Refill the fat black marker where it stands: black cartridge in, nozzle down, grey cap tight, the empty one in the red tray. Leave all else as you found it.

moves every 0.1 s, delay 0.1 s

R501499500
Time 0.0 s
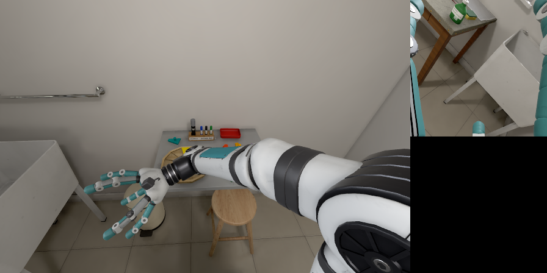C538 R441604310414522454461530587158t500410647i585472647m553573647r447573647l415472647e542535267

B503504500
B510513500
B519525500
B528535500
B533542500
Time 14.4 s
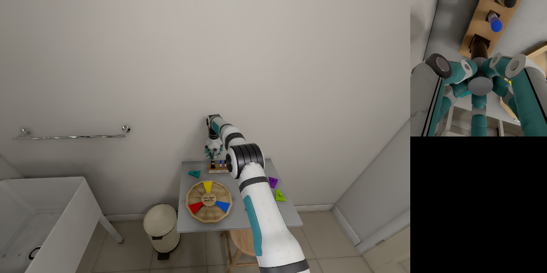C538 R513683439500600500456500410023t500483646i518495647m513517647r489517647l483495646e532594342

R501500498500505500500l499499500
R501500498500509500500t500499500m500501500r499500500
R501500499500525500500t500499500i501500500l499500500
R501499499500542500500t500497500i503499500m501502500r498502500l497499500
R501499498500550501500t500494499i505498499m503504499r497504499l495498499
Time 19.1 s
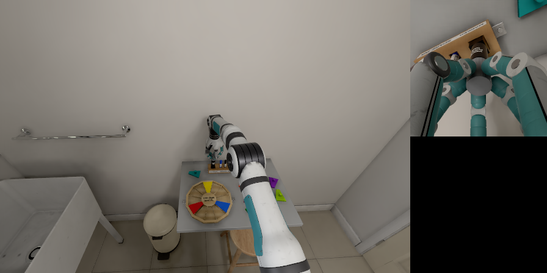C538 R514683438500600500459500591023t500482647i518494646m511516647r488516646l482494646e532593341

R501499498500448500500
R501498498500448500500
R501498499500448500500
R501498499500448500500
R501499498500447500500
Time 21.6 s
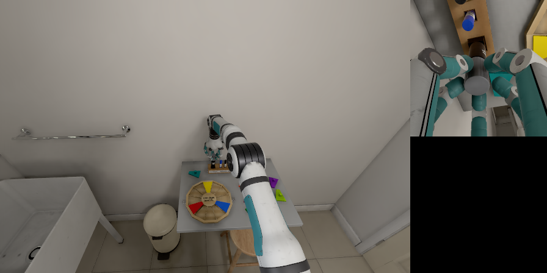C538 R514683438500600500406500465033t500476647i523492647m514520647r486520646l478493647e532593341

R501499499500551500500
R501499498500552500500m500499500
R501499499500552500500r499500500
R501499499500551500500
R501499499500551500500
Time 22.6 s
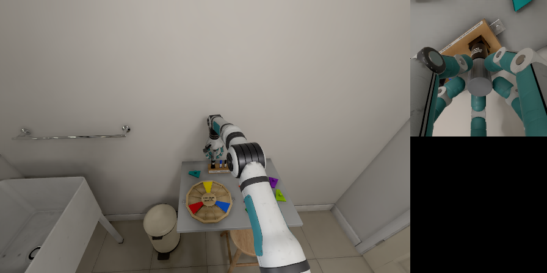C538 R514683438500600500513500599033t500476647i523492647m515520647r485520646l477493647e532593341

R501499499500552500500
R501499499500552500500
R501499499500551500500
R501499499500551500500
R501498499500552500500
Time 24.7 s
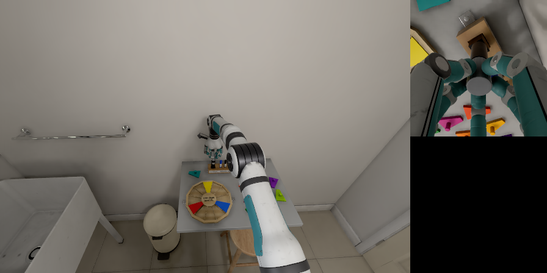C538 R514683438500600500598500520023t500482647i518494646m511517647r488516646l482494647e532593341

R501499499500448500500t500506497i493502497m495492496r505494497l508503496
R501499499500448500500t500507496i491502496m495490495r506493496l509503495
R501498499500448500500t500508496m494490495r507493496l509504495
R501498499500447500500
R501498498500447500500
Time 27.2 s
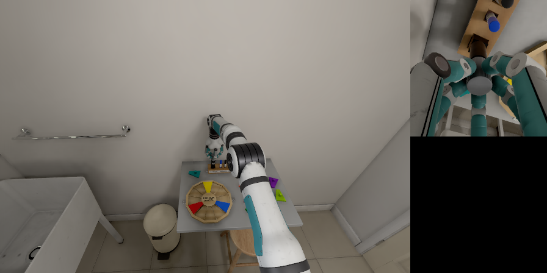C538 R514683438500600500456500410023t500481647i519494647m512516647r488516646l482495647e532594341

R501499499500503500500t500500499i500500499m500501500r499500500
R501499499500504500500t500499500i501500500r499501500l499500500
R501499498500514500500m501501500l499500500
R501499498500533500500t500499500i501500500r499501500
R501499499500546500500t500495500i504499500m503504500r498504500l496498500
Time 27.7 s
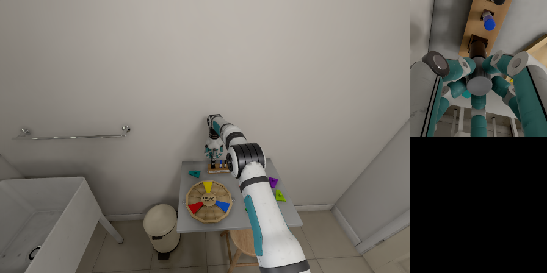C538 R514683438500600500440500420026t500480647i520493647m513518648r487517647l480494647e532594341

R501499499500550500500m502503500r498503500
R501498499500551500500m501502499r499502500
R501498499500552500500i501500500m500500499
R501499499500552500500
R501499499500552500500
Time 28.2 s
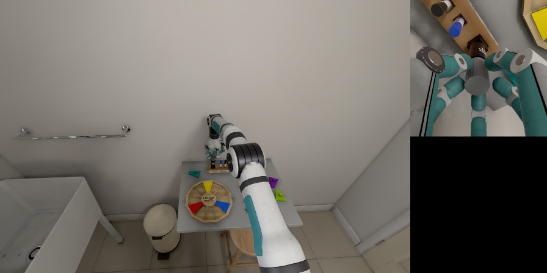C538 R514683438500600500400500503034t500475647i523493647m514520647r486520647l477492647e532594341

R501499499500551500500
R501499499500551500500
R501499499500552500500
R501498498500552500500
R501498498500551500500
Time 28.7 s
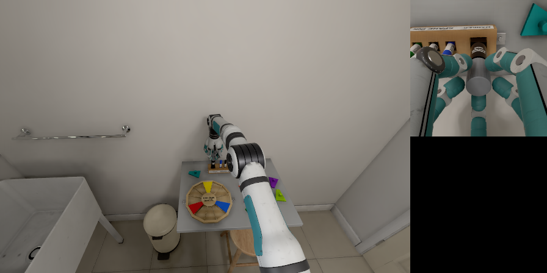C538 R514683438500600500456500590034t500475647i523493647m514520647r486520647l476492647e532594341

R501499499500551500500
R501499499500551500500
R501499499500552500500
R501498499501552500500
R501499499500551500500
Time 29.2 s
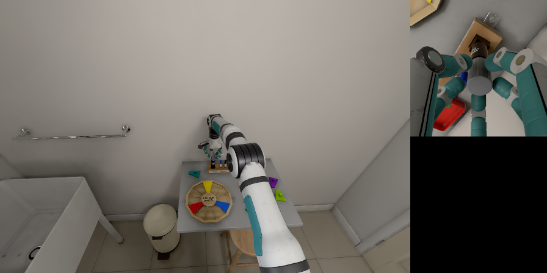C538 R514683438500600500550500587034t500475647i523493647m514520647r486520647l476492647e532593341

R501499499500551500500
R502500499500552500500
R501498498501552500500
R501498498500541500500
R501498499500521501500
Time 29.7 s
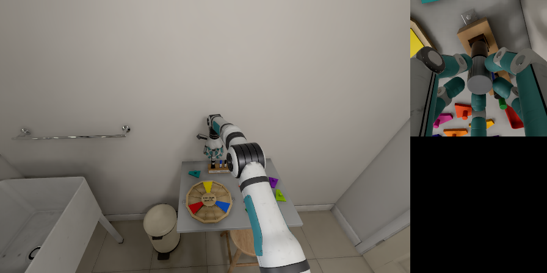C538 R514683438500600500598500518034t500475647i523493647m514520647r486520647l476492647e532593341

hold
R501499499
hold
Rt500504500i496501500m498497500r502497500l503501500
Rt500506500i494502500m497496500r503496500l505502500
Rt500506500m497496500r503496500l505502500
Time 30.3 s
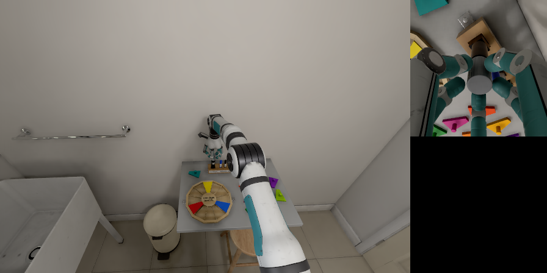C538 R514683438499600500600501508030t500477647i522493647m513519647r486519647l478493647e532593341

Rt500506500i494502500m497495500r503495500l506502500
Rt500501499i498500499m500499499r500499499l506502499
Rt500504498i495501497m497496498r503496498l504501498
Rt500507496i490503494m494492495r506492495l508502495
hold
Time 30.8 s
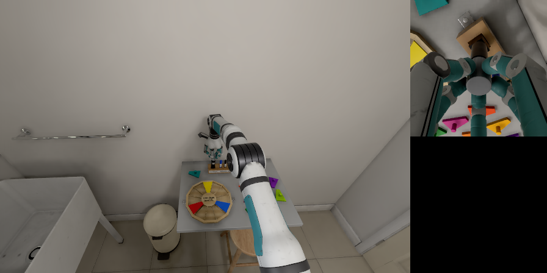C538 R514683438499600500600501508024t500481647i518494647m512517647r488517647l482494647e532594341

R501498499500490500500t500505497i492502496m496494496r504494496l506502496
R501498499500469500500r504495497
R501498498501454500500r504494497l507502497
R501498498501449500500t500507497i492503496m496493496r505494496l508503496
R501498499500448500500i490503496m495492496r506493496l509503496
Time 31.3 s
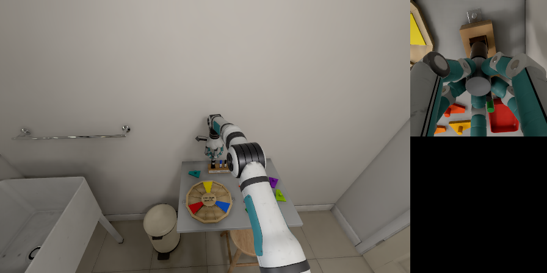C538 R514683438500600500578500563023t500481647i518495647m511516646r488516647l482494646e532593341

R501499499500447500500i490503495
R501499499500447500500
R501499499500448500500i490502495
R501499499500448500500r506492495l509504495
R501498498500448500500
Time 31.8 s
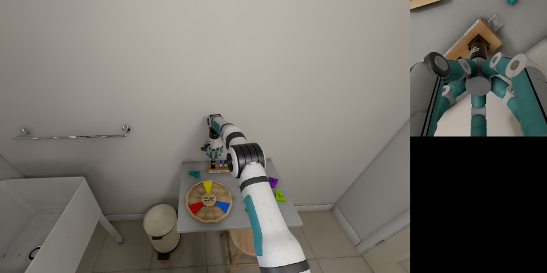C538 R514683439500600500489500599023t500482647i518495647m511516646r488516647l482494647e532594341

R501498498500448500500
R501498499500447500500
R501498499500447500500
R501499499500448500500
R501499498500448500500
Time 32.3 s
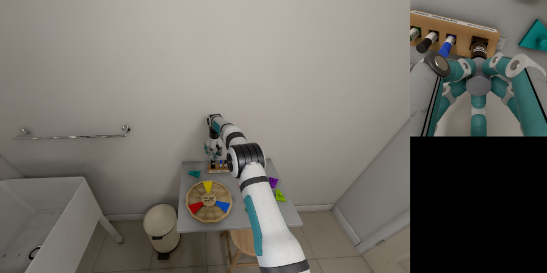C538 R514683438500600500411500545022t500482647i518495647m511516646r488516646l482494646e532594341

R501499498500448500500
R501498499500448501500
R501498499500447501500
R501498499501447500500
R501498498501448500500
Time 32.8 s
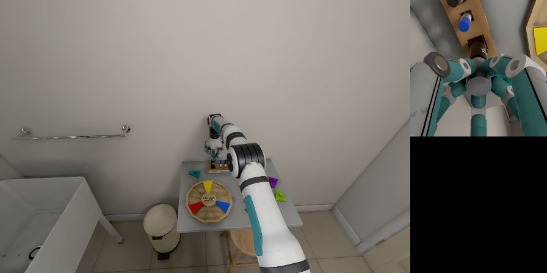C538 R514683438500600500414500450022t500482647i518495647m511516646r488516646l482494646e532593341

R501499498500448500500
R501499499500458500500
R501499499500478500500
Ri490501495m496491495
hold
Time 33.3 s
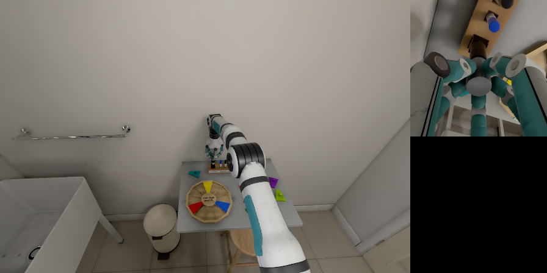C538 R514683438500600500456500410022t500482647i518495647m511516646r489516646l482494646e532593341

hold
R501498499500501500500t500504499i494501498m497495498r503496498l505502498
R501498499500503500500t500501500i499500500m499500500r500499500l501500500
R501499498500504500500t500500499i501500500m500501500r499500500l499500500
R501499498500508500500t500499499r499501499
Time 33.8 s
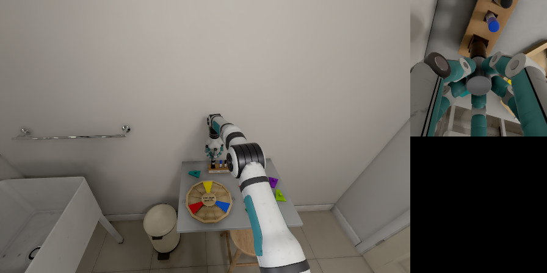C538 R514683438500600500453500412025t500480647i519494648m512517647r488517647l481494647e532593341

R501499499500525500500i501500499m500501499r500501499l499500499
R501499499500542501500t500499500m501501500r499501500
R501499499500550501500t500496500i504499500m503504500r498503500l496498500
R501498499500551500500m502503500
R501499499500551500500t500497500m501501500
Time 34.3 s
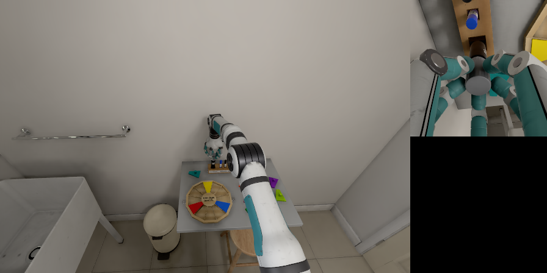C538 R514683438500600500406500467032t500477647i522493647m514520647r486519646l477493646e532593341

R501499498500552500500r499500500l499500500
R501499498500552500500
R501498499500551500500
R501499499500551500500i500500499
R501499499500552500500
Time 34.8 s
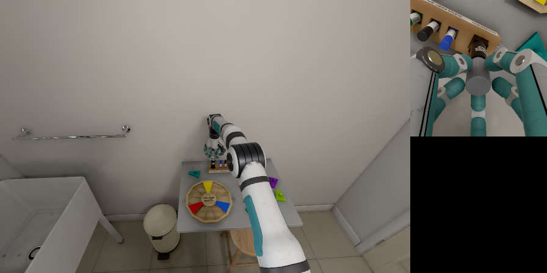C538 R514682438500600500420500560033t500476647i523493647m514520647r485520646l476493647e532593341

R501499499500552500500
R501499499500551500500
R501499498500551500500
R501499498500552501500
R501498499500552501500
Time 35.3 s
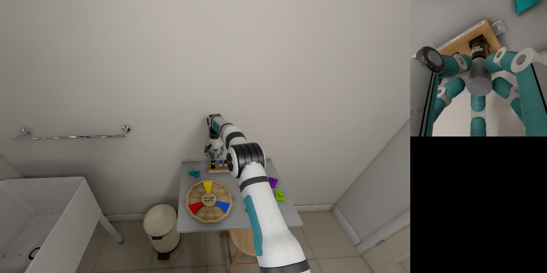C538 R514683438500600500505500600033t500476647i523493646m514520647r485519646l476493647e532593341

R501498499500551500500
R501499499500551500500
R501499499500552500500
R501499499500552500500
R501499499500551500500
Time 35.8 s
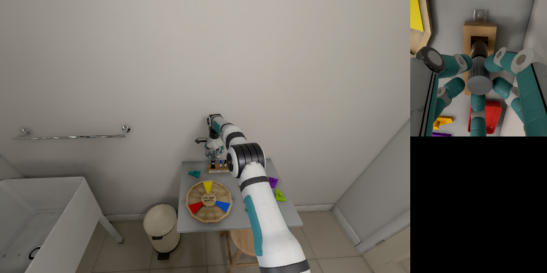C538 R514683438500600500586500551033t500476647i523493646m514520647r485519646l476493647e532594341

R501499498500547500500
R501499498500530500500
R501498499
hold
hold
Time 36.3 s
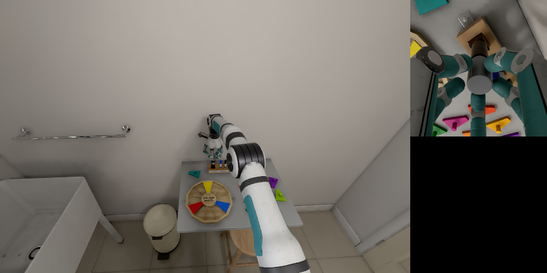C538 R514682438500600500600500508033t500476647i523493646m514520647r485519646l476493647e532594341

Rt500502500i499500500m499498500r501500500l502500500
Rt500505500i496501500m497496500r503497500l505501500
Rt500505500m497496500
Rt500505500i496501500m497496500r503497500l505502500
Rt500501500i496501500m500499500r503496500l505502500
Ri500500501l505502500
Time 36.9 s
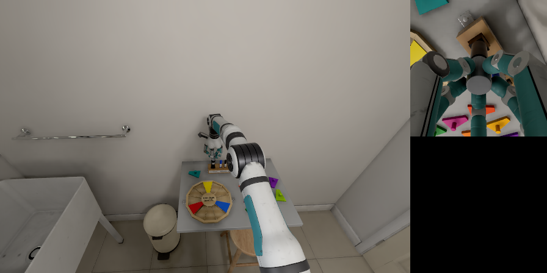C538 R514682438500600500600500508024t500480647i520494647m512517648r488517647l481494647e532594341

Rt500503499i498501499m498496498r501499499l503501499
Rt500507497i493502496m494492496r503496497l506502496
R501500499500497500500t500506497m495493496r502497497l505501496
R501499499500479500500r502496498
R501499498500459500500m496494497
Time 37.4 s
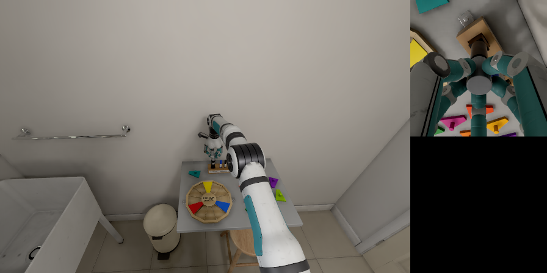C538 R514683439500600500599500514023t500481647i519494646m511516647r489516646l482494647e532594341

R501499498501450501500r503496498l506502497
R501499498500449501500t500506498m496493497r504496498l507502497
R501499499500448500500i493501497m496492496r505495497l508503496
R501499499500448500500m496491496
R501499499500449500500t500506497
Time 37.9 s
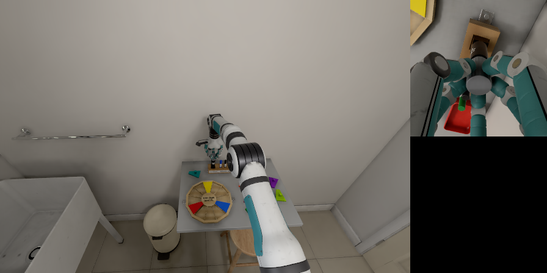C538 R514682438500600500538500593022t500481647i519494646m511516647r489516646l482494646e532593341

R501499499500449500500
R501499498500448500500
R501499498500448500500
R501499499500448500500
R501499499500449500500
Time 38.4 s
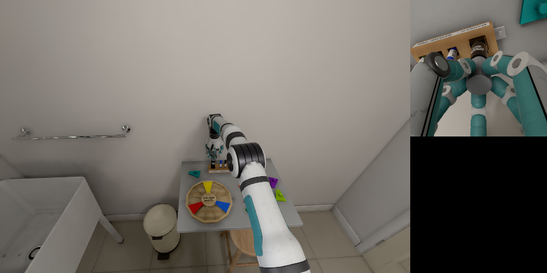C538 R514682438500600500444500583022t500481647i519494646m511516647r489516646l482494646e532593341

R501499499500449500500
R501499498500448500500
R501499498500448500500
R501499499500449500500
R501499499500449500500
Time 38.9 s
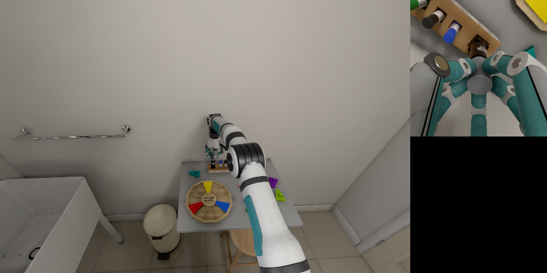C538 R514682438500600500400500500022t500481647i519494646m511516647r489516646l482495646e532594341

R501498499500452501500
R501494499501470501500
R501489499501489500500
R501486498
R501488499i492502496l507501497
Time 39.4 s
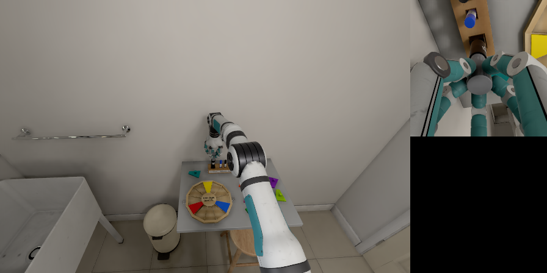C538 R514680438500600500411500454022t500481647i519494646m511516647r489516646l482495646e532592341

R501493499500501500500
hold
hold
R502489498
R505481495500502500500
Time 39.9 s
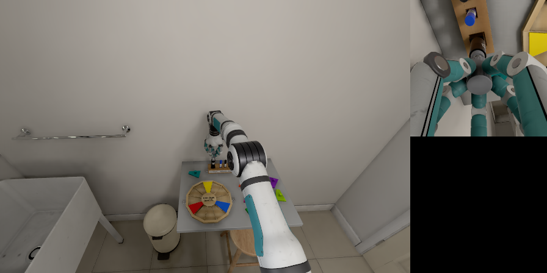C538 R514676438500600500411500455022t500481647i519494646m511516647r489516646l482494646e532590340

R516483488500508500500
R526491480500513500500
R531496476500516500500
R532499475500517500500
R531501475500517500500
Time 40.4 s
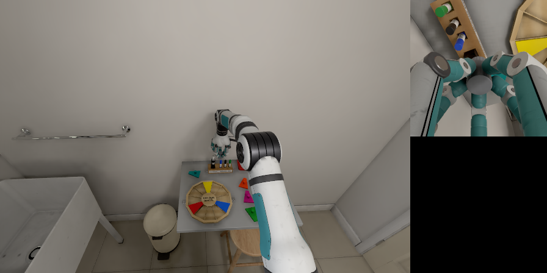C538 R527672429500600500402500478022t500481647i519494646m511516647r489516646l482494646e538574333

R529503477500516500500
R526507480500516500500
R522513483499517500500
R516521487499517500500
R511526492500517500500
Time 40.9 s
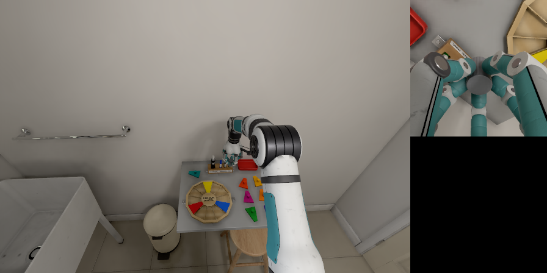C538 R539678419500600500400500510022t500481647i519494646m511516647r489516646l482494646e544568328

R507532495500517500500
R503536497500517500500
R501539498500517500500
R500539499500516500500
R501535499501514500500
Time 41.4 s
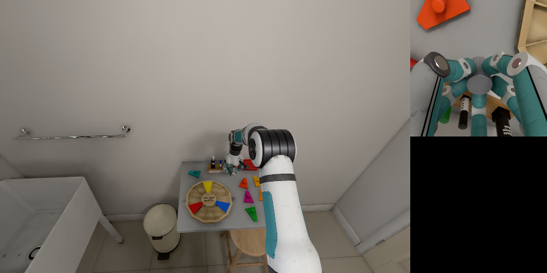C538 R541696418500600500408500538022t500481647i519494646m511516647r489516646l482494646e544574333

R501530499501511500500
R501522499500506500500
R500515499500502500500
R500507499
hold
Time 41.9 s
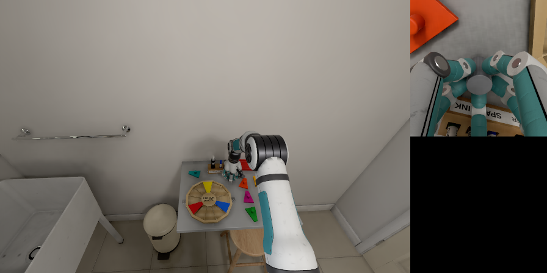C538 R541710418500600500414500551022t500481647i519494646m511516647r489515646l482494646e544583338

hold
Rt500505498i494502498m496494497r503496498l505501498
Rt500502499i498501499m499498499r501499499l502500499
Rt500499500i501500500m501500500r500501500l499500500
Rm500501500r500501500
Rt500499500m501501500r499501500l499500500
Rt500499500i501499500
Rt500497500i503499500m502502500r498503500l497499500
Rt500495500i505498500m503504500r497504500l496498500
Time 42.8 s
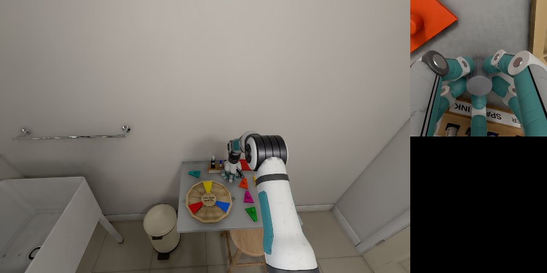C538 R541710418500600500414500551027t500479647i521493647m512517647r488517646l480494647e544583338

Ri504499500m502503499r498503500
Rt500498499i501500500
R501498499
hold
R501496499
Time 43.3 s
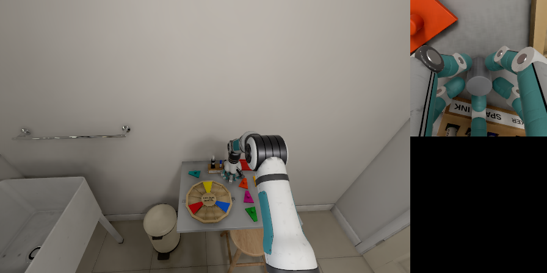C538 R541710418500600500414500551034t500475646i524492646m515520646r486520646l477492647e544583338

R501487499
R501476499500502500500
R501467499500507500500
R501463499500513500500
R501462499500517500500
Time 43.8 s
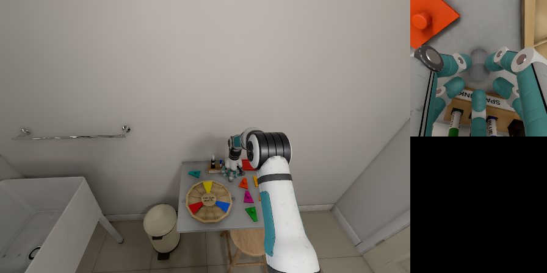C538 R541699418500600500418500557034t500475646i524492646m515520646r486520646l477492647e544575334

R500462499500518500500
R499463500500518501500
R497465502500519501500
R493471506500519500500
R486478511500518500500
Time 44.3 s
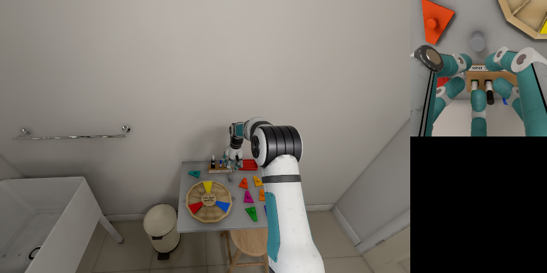C538 R539679419500600501443499582034t500475646i524492646m515520646r486520646l477492647e544568328

R478485517500518500500
R473491521499518500500
R468496524500519500500
R466499526500519500500
R467502526500518500500
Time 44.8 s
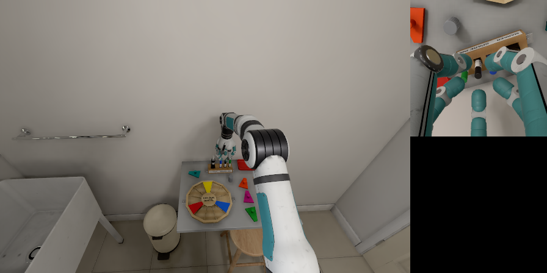C538 R527674428500600500471500596034t500475646i524492646m515521646r486520646l477492647e538575333

R470506523501516501500
R481513515501510501500
R492520506501505500500
R499522501
R500518500
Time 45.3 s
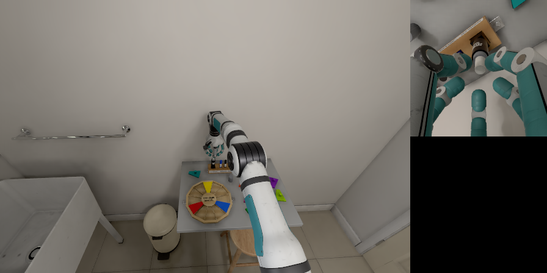C538 R514681438500600500495500600035t500475646i524492646m515521646r486520646l477492647e532593341

R501510499
hold
hold
hold
hold
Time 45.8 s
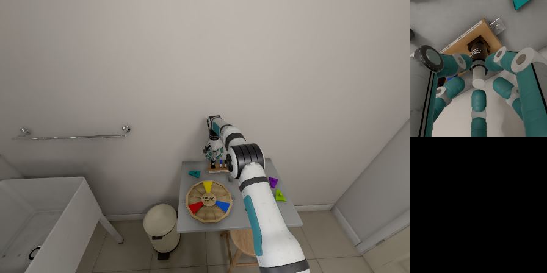C538 R514685439500600500495500600034t500475646i524492646m515521646r486520646l477492647e532595342

Rt500503500i497501500m498497500r501498500l504501500
Rt500504500i496501500m497496500r502497500l505502500
Rt500504500i495502500r502497500l505502500
Rt500504500i495502500m497496500r502496500l505502499
Rt500504500i495502500m497496500r502496500l505502500
Rt500504500i495502500m497496500r502496500l505502500
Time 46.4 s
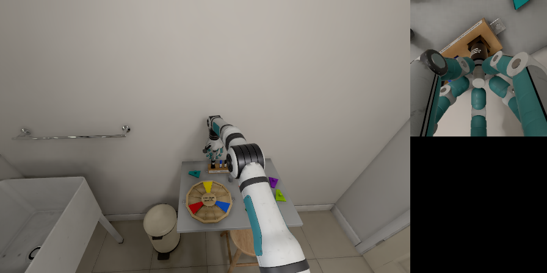C538 R514685439500600500495500600023t500481646i518494647m511515647r488516646l483495647e532594342

Rt500504500i495502500m497496500r503497500l505502500
Rt500504500i495502500m497496500r503497500l505502500
Rt500504500i495501500m497496500r503496500l505502500
Rt500505500i498500499m499499499r503496500l501500499
Rt500505500i499500499r503496500
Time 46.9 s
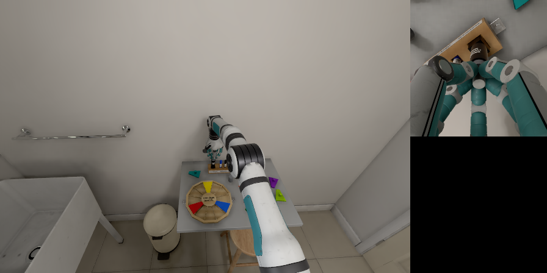C538 R514685439500600500495500600012t500487647i513496648m508512648r492512647l487496648e532594342

Rt500501499i496501498m498497498r501498499l505501498
Rt500502498i492503497m495493497r503495497l509503497
hold
R501496499t500503498m496495497l507503496
R501490499i493502496r503496497
